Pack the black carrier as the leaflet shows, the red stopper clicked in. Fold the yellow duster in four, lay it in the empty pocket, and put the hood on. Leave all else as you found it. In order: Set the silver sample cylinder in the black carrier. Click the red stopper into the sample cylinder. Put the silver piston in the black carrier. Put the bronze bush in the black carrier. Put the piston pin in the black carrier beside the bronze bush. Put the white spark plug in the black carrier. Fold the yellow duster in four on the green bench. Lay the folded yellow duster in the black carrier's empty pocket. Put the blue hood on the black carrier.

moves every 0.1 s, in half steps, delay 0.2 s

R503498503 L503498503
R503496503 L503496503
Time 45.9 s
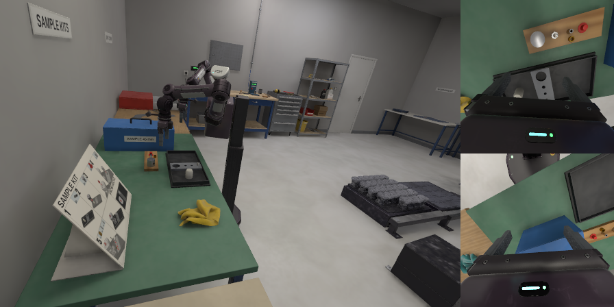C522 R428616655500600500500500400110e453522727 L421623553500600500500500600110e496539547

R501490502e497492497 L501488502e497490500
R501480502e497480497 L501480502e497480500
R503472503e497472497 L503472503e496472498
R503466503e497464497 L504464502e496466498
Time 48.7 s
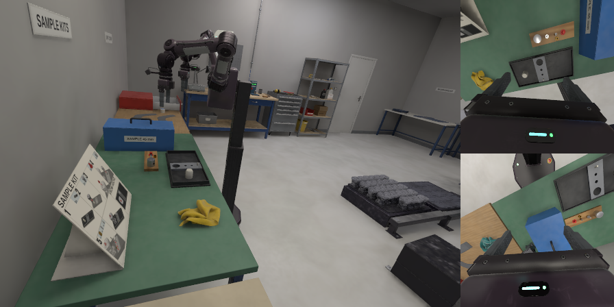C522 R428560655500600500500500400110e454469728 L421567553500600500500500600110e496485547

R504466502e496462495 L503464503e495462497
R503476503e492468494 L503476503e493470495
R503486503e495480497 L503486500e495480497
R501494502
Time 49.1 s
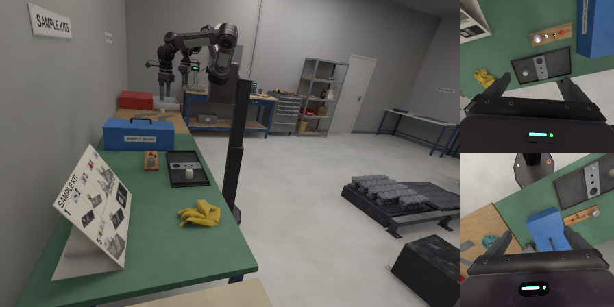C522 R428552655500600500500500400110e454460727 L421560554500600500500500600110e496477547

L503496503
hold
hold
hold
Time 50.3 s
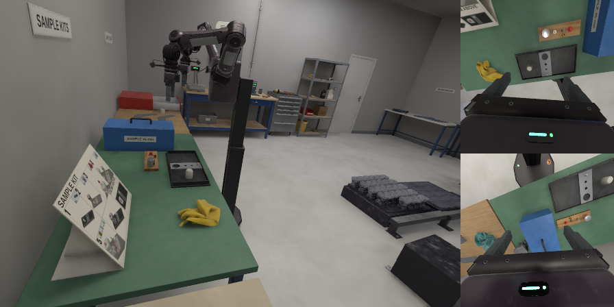C522 R429551643500600500510500400110e449458719 L433558542500600500490500600110e506474543

B493524569
B493525573
B492526575
B492527577
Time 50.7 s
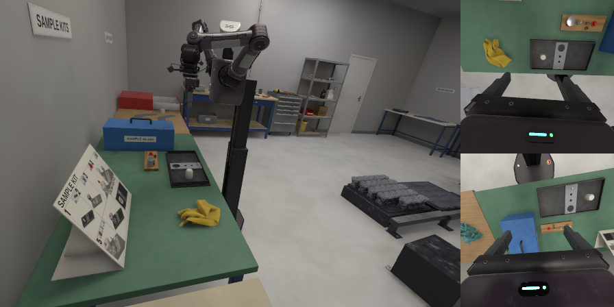C522 R438551618500600500529500404110e442458698 L462559519500600500471500596110e531474535

R502498506 B492527577
B492526576
B492525573
B493524568
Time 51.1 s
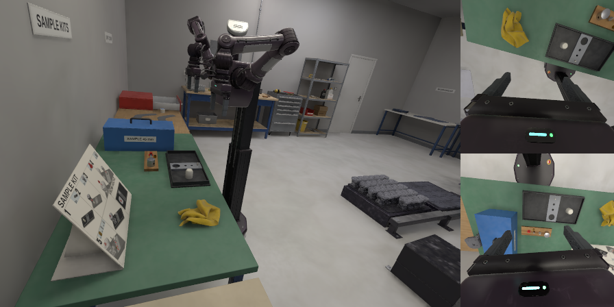C522 R453551592500600500551500414110e438458671 L500559501500600500449500586110e563474533

B494521561
B494519554
B495516545
B497513536
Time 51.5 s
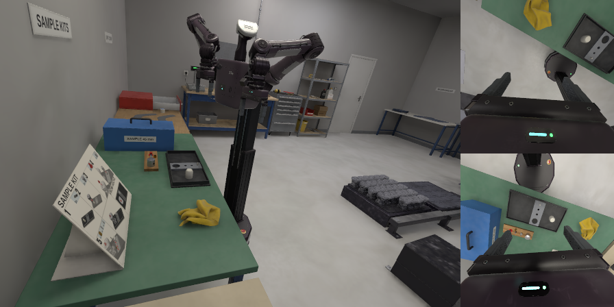C522 R472551573500600501567500426110e441458646 L535559494500600500432499574110e592474538

B498509526
B499505515
hold
hold
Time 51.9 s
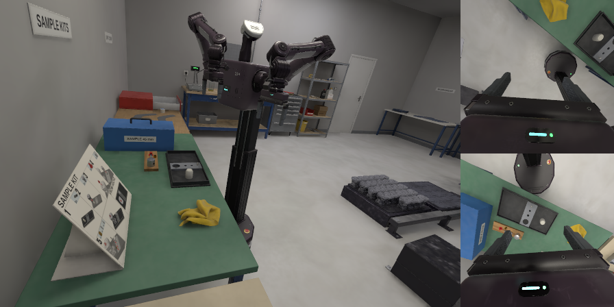C522 R482551565500600500575500433110e444458633 L553559492500600500425500567110e607474543

hold
hold
hold
R477506507500514500500
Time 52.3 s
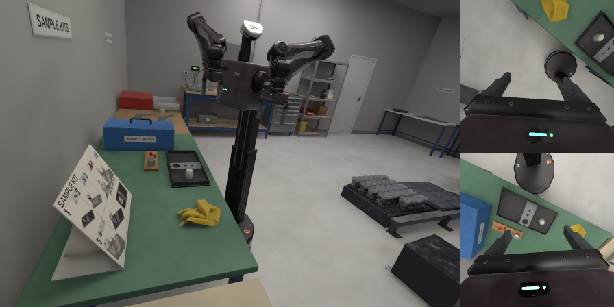C522 R481551565500600500575500434110e445458632 L553558493500600500425500566110e608474544

R441516514500528500500
R406524523500544500500
R382530528500556500500
R372534529500560500500e438536532
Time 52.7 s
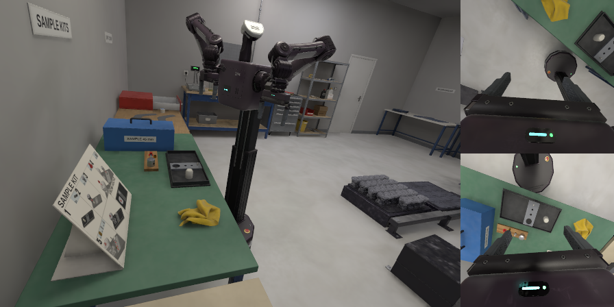C522 R473554566500600500564500423110e441459634 L554559492500600500425499566110e608474544

R373536528498562501500e434546528
R375536526500562503500e433554529
R375534526500562503500e445550529
R375534529501562502500
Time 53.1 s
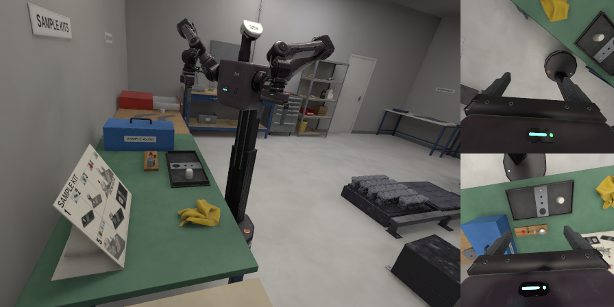C522 R445562572501600500522500403110e428467642 L553558493500600500425500566110e608474544

R376534534501562502500e457552529
R380534538500564503500e459554533
R383536545500564503500e471544533
R389536552500562503500e479536534
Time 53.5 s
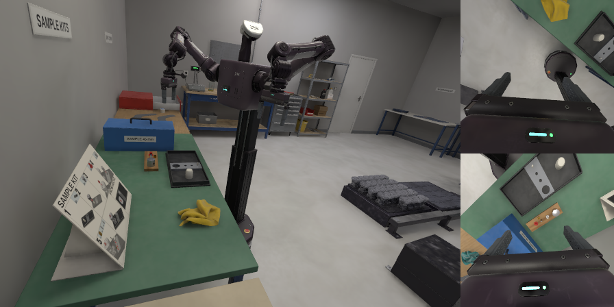C522 R418570578501600501475501403110e417478650 L553559492500600500425500566110e608474544

R397536558500562503500e482536534
R402534564498562501500
R407534570498562501500e482550540
R412536579501562502500e486552542
